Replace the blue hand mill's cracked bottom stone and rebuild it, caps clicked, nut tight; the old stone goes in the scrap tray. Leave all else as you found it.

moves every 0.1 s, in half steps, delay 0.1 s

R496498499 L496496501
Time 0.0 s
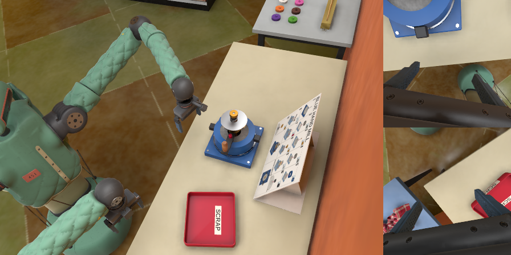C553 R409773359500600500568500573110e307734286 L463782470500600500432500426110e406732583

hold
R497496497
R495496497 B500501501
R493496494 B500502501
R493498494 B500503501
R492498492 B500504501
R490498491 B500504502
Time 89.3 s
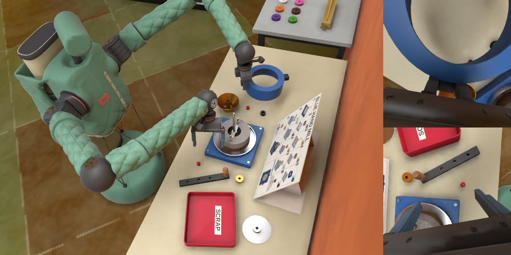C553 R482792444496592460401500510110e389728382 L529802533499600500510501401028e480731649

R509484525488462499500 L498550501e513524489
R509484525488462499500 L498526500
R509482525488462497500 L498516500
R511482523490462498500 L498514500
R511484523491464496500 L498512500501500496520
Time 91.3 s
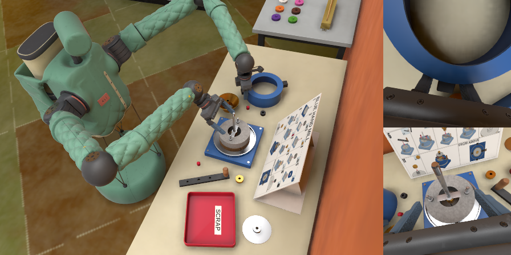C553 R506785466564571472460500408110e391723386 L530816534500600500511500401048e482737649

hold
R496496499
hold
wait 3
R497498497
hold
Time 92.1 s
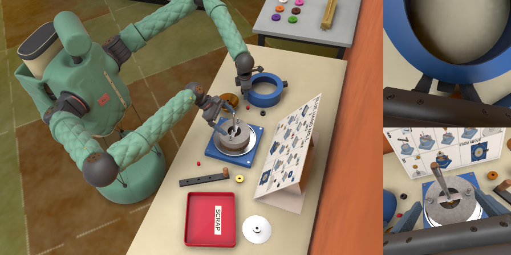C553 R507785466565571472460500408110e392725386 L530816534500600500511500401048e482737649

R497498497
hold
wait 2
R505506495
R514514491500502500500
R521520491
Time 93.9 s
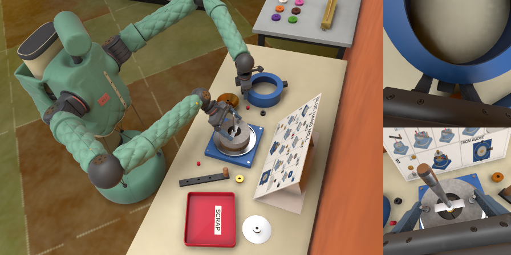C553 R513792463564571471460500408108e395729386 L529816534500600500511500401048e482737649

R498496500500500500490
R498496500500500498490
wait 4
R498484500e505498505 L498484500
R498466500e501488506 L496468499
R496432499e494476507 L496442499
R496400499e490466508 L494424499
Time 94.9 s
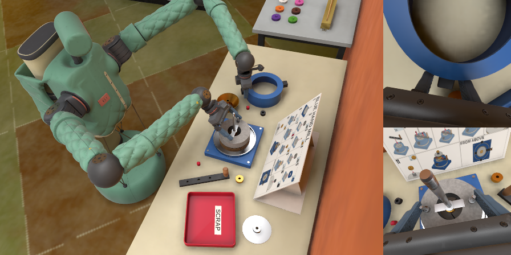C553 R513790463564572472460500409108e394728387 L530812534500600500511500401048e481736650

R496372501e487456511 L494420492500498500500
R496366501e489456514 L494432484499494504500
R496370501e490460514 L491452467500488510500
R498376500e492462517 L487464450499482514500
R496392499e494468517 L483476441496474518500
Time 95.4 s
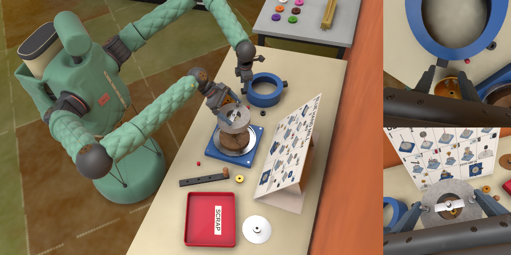C553 R513760463564571471460500409108e389716389 L528796529496600500517500402048e480730647

R493414496e495478511 L482480444493470521496
R483438484e488490497 L482482444493468523500
R471464468e477500482 L481484442491470520500
R452486441500502498500e458512461 L481488440489470520500
R437498421500506500500e443522447 L481488440489470520500
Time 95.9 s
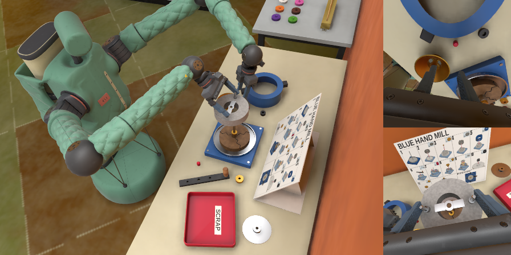C553 R509745459564571472460500408108e383709388 L524792514479597490543500410044e484729636

R425510408498508500500e434528441 L481488440487468521500
R425516408499510498500e431530445 L483488441485468519500
R427518411500512498500e430534446 L487488443484468517500
R426522413500514500500e430534450 L485490441484470517500
R427524411500516500500e431534455 L485490441484470517500
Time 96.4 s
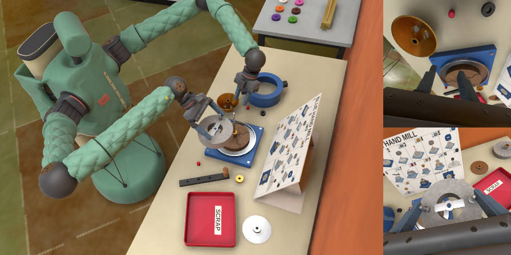C553 R491751435562571466452500412108e363714373 L520789498467590470567500426044e487732631

R427524411500516498500e428540456 L486490439482470516500
R425526408500514498500e426544458 L486490439480468514500
R428528413498514500500e429544461 L485492441481468512500
R426530413500514500500e426546464 L485494441479470511500
R429532417500514500500e427548468 L487498441479474509500
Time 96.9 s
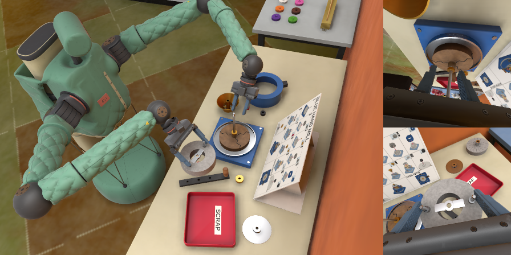C553 R470761409556571457440500420108e336726360 L516788480468577445586500450044e488736629

R428532415500514500500e424550472 L482510436484478508500
R429532417498514500500e427550477 L478522435488484505500
R430536415499516498500e425552478 L477536443
R431538418500514498500e428550485 L480540456
R432540422500514500500 L486532472
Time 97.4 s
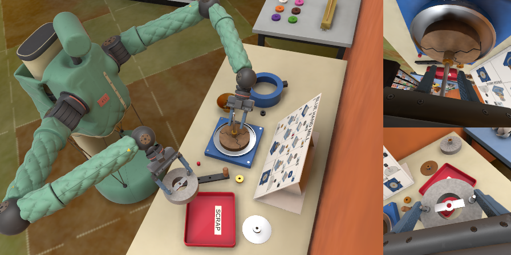C553 R454771388551571451431500428108e318737354 L512794466472571435592500460044e491739624

R432542422500514500500 L490522483500500500460
R434548425500514500500 L495508495500500500460
R436552425498514500500 L498500500500500500460
R440562432498512500500 L499496504498500500475
R446570440500510500500e444546501
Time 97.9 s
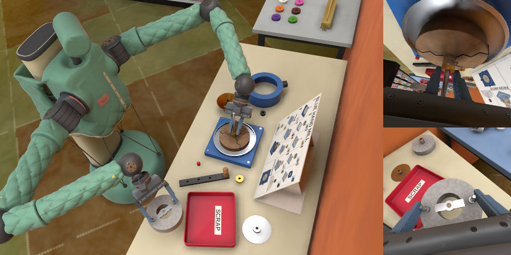C553 R436786367544571445422500437108e296752352 L510798462472571435592500460025e492741619

R461574456e460532503
R475570476500504500500
R489552493
R495532503
R499518506
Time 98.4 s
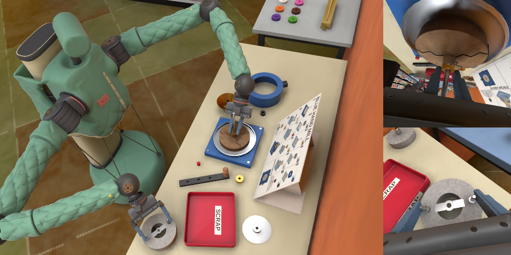C553 R429805358542571444420500441108e285762353 L510798462472571435592500460025e492742620

R499512504498500500510 L500496502
R499504504
hold
R500502502
L500498502
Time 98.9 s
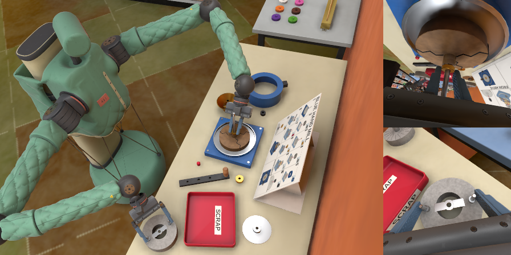C553 R429808358542571443420500441110e285763353 L510798462472571435592500460025e492742619

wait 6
L501496504
hold
L503496505
hold
hold
R494492509 L501484502
R488482516 L501468502e499484487
R479464530 L500438502
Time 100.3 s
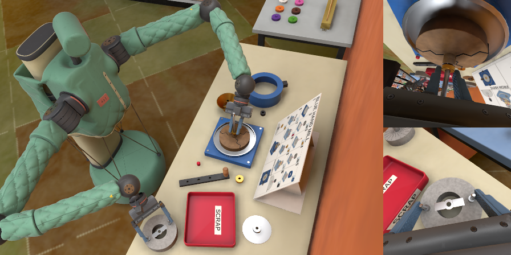C553 R428807359542571443420500441110e285763353 L510797462471571435592500460025e492742619

R472452541 L500414502500498498500
R481458547 L501396502
R496468552 L500386502e489456487
R518480570500498500500 L501384502e489456485
R537488585500496500500 L501388504e489460485
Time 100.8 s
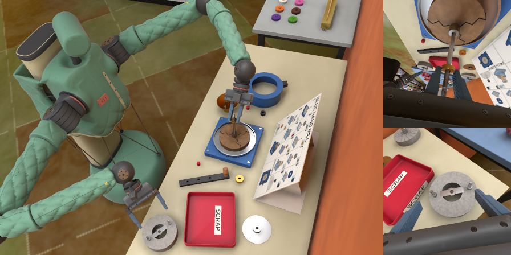C553 R425799371542571443420500440110e285761353 L510773462472571435592500460025e489732619

R552492593500496500500e607448492 L502410509e493472488
R559492596500494500460e618444497 L504428517e493480496
R561492597500492500460e620448504 L510452544e493494519
R562494595500492500460e621456508 L514470571e492508541
R564492595500492500500e626458516 L522484596e491520562
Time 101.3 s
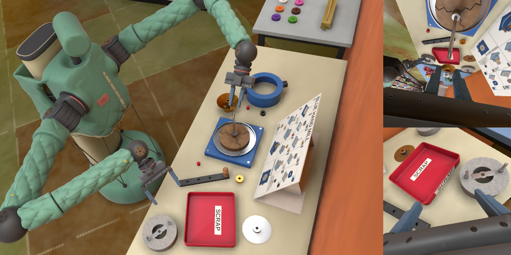C553 R440797394545571445423500436110e310749352 L512755468472571435592500461025e486723622

R567492592500492500500e622462521 L526496607e492526570
R568492592500492500460e624464525 L529502612e489530573
R567494590500492500465e622470531 L527506611e485530571
R565494589500492500500e619474536 L529506612e484532568
R567494588500492500500e615476542 L527506609e482532566
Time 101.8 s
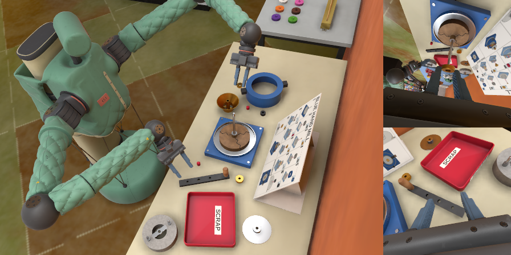C553 R458796418548571448427500431050e341738357 L520755496472571435592500461025e481728643

R569494588500492500500e615480546 L525502601e483528556
R568494586500492500500e610484549 L520500587e485524544
R568492586500492498500e605488552 L514496563e494518527
R570492587500492498500e602490555 L507496539e499512512
R569494582500492500500e597494558 L501496513500500500500e503504497
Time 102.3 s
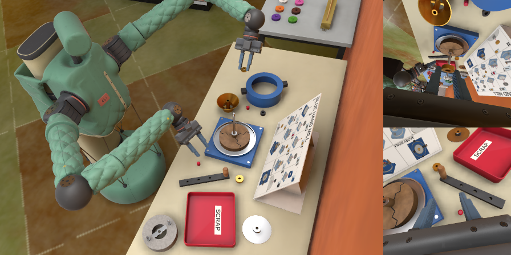C553 R477795441552570452432499426050e370731369 L526756518472571435592500461025e475734660

R571494583502492500500e594498561 L498496501
R573494581502492499500e591500565
R574494579500494498500
R568496568
R560498551500496500500
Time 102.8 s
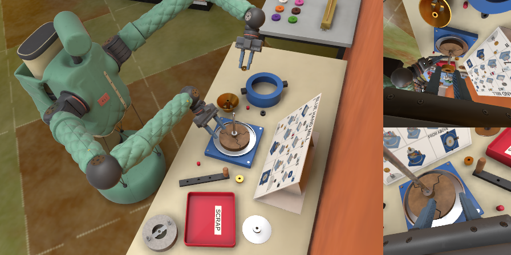C553 R499795464555571455437499422050e397729389 L527756519472571435592500461025e475734661

R548508524
R535518500
R531528483500500498500
R528534476
R524530479
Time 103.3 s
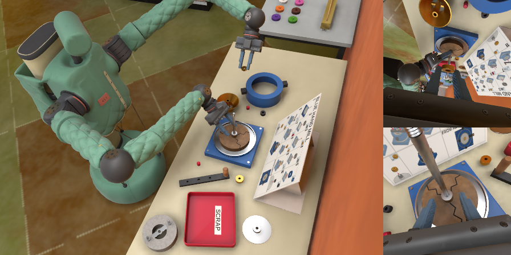C553 R509800465555571456438500422050e403732392 L527756519472571435592500461025e475734661

R513518487
R504504493
R499500498
hold
R498498500500500500460
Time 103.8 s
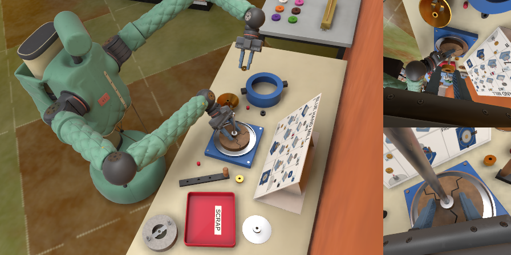C553 R512804463555571456438500422050e404735392 L527756519472571435592500461025e475734661

R498498500500500500460
R498498500500500500460
R496496499500500500475
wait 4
L495496497
hold
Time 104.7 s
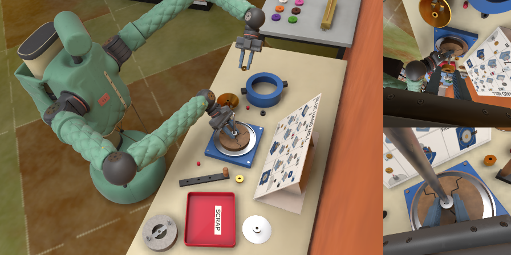C553 R512804463555571456438500422026e404736392 L527756519472571435592500461025e475734661

L495496497
hold
hold
R498484500e505498505
R498468500e503488507
R498438500e496474507
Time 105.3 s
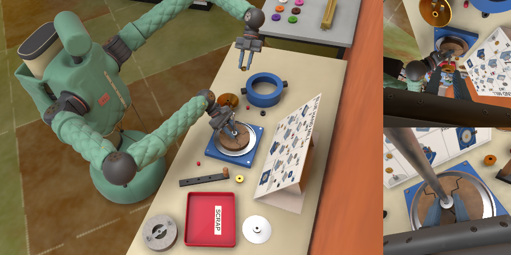C553 R512803463555571456438500422026e404735392 L526756519472571435592500461025e475734661

R496410501
R496388501
R496374501
R496372501e487454511
R498378501e489456514
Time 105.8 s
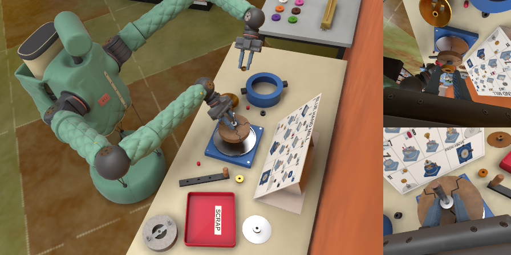C553 R512782463555571456438499422026e399725393 L526756519472571435592500461025e474734661

R498378501e490456516
R496388501e492464515
R495408497e495472513
R494432490e496484507
R489458471e488498491
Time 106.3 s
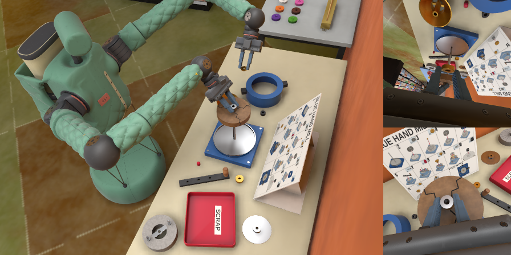C553 R512755463555571456438499422026e395713395 L526756519472571435592500461025e475734661

R480476448e474508471
R469496423e460520453
R463506407e450528443
R461516396e443536437
R460520398e444538441
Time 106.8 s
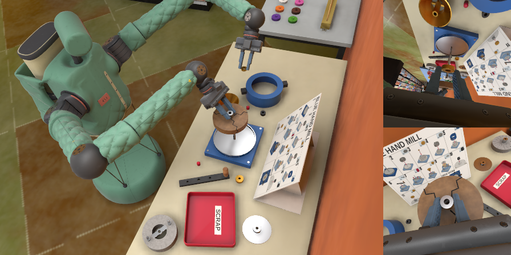C553 R507752448555571456438500421026e383714385 L526756519472571435592500461025e475734661

R460526398e442540443
R462528401e441540447
R463530403e442542451
R462532401e443544456
R462532401e440546457
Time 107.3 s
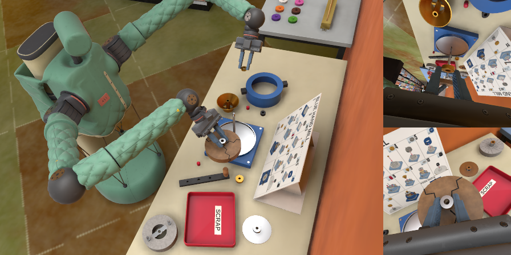C553 R498760421555571456438500421026e365723370 L526756519472571435592500461025e474734661

R462534402e440548459
R463538403e443546464
R463540405e444544468
R463546407e445542473
R466548412e450544476
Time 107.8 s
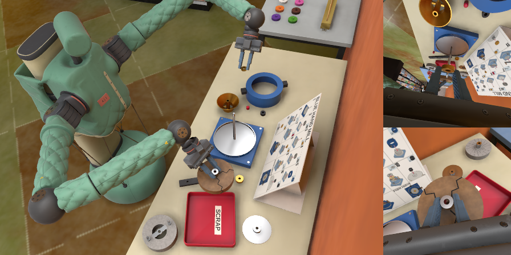C553 R488772395555571456438500422026e346735359 L526756519472571435592500461025e475734661

R468554418e458544480
R471562425e460548480
R475570443e475544486
R484566463e492534492
R491550486e505522497
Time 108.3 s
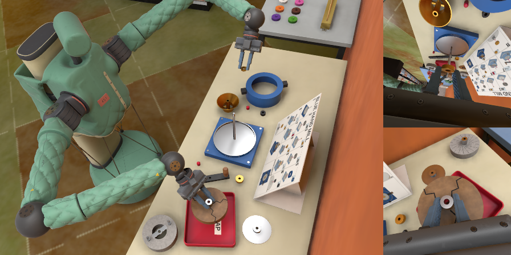C553 R481790374555571456438500422026e332746354 L526756518472571435592500461025e475734661

R494530499e509516498
R497506505e514506501
Re512504501
hold
R497490503499500498500
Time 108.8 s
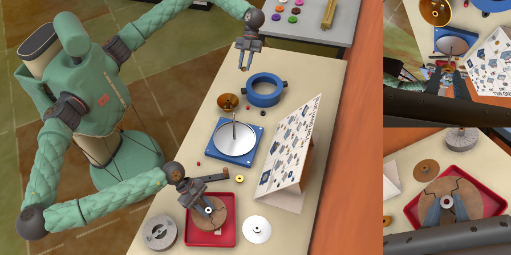C553 R480799372555571456438500422026e331750353 L526756518472571435592500461025e475734661

hold
hold
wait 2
R499490504
hold
R499490504
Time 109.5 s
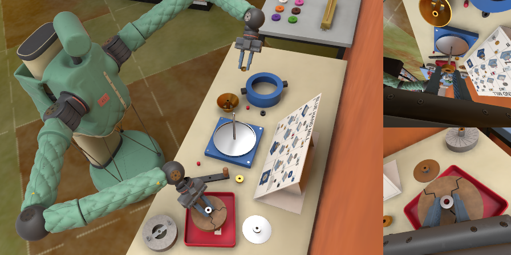C553 R480799372555571456438500422026e331750353 L526756518472571435592500461025e475734661

hold
hold
R497500503
R497514503500500500500
R498532501e522508503
R498542501500500500500
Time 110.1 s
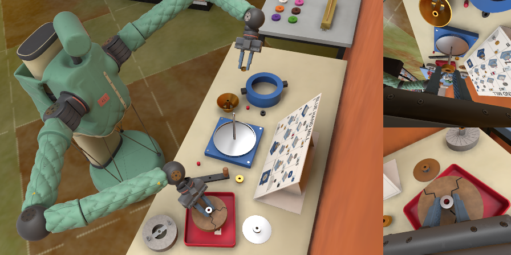C553 R480801372555571456438500422026e331751353 L526756518472571435592500461025e475734661

R498536501500500500500
R495524503
R495512503500500500500
R498512501500500500525
R500504502500500500500
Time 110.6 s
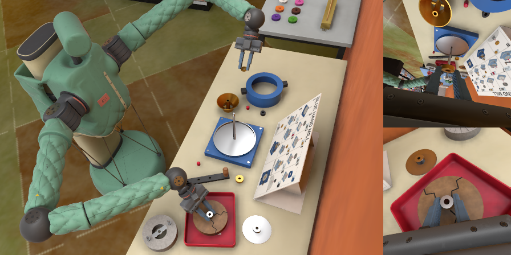C553 R480811372555572457438500422026e332753352 L526756518472571435592500461025e475734661

hold
hold
hold
R498498500
hold
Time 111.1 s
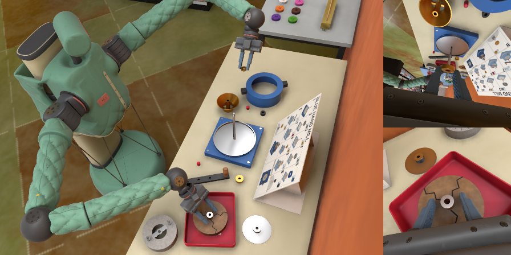C553 R480812372555572457438500422051e333754352 L526756519472571435592500461025e475734661

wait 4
R498498500
hold
hold
hold
R490488506
R483478512
R473464520
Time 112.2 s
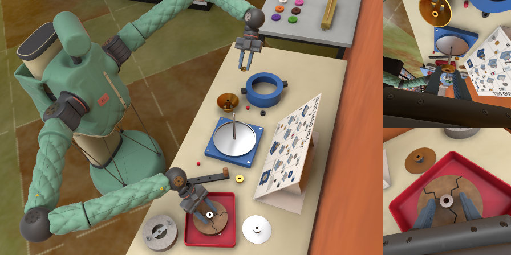C553 R479811372555572457438500422051e332754352 L526756518472571435592500461025e475734661

R467454525
R473458520
R485472505
R504482482e510492502
R522488460500504500500e523490506
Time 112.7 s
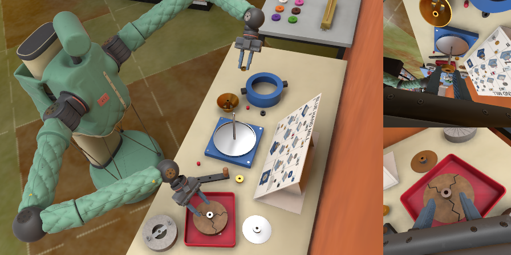C553 R474803376555572457438500422051e327752352 L526756519472571435592500461025e475734661

R540490437500506500500
R552490420500510500500
R560488412500512500500 L498494501
R562490412498512500500
R563488410499514498500e569494514
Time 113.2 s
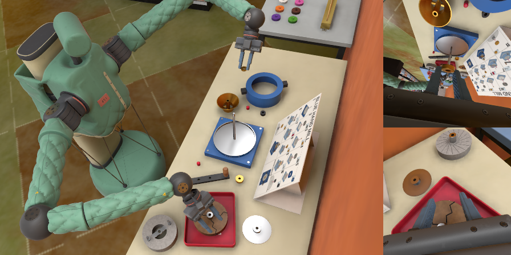C553 R486801357551572453432500427051e334750353 L526756518472571435592500461025e475735661

R563486408499514498500e572494517
R563488410499514498500e575496520
R562492412499514498500
R565492409499514498500
R564498412498512500500
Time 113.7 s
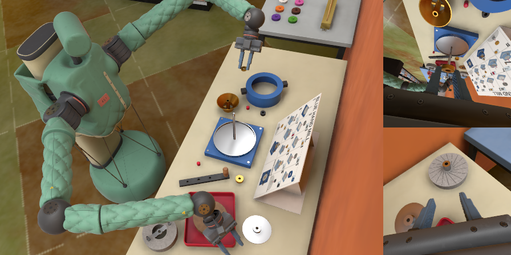C553 R503799332545571446423500436051e349749357 L526756519472571435592500461025e475735661

R557508423498508500500
R548520435498506500500
R531522456e558520522
R516518475
R504506491
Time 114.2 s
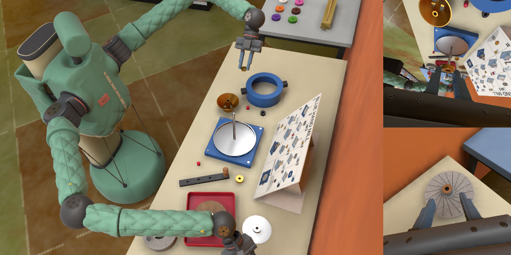C553 R515804315542571444420500440051e365752362 L526756518472571435592500461024e474734661

hold
hold
hold
hold
R504504493
R510510484
